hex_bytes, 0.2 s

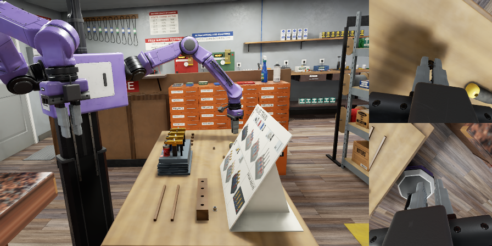R -283 165 626, 0 100 0, -69 0 -72, 18. L 253 410 1393, 1 100 0, 26 0 -96, 9. Base. Camera 474, -1 25 97, 100 5 0

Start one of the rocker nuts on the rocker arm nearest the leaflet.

800800800800800800D0263E9317368007EC786FFF800800800
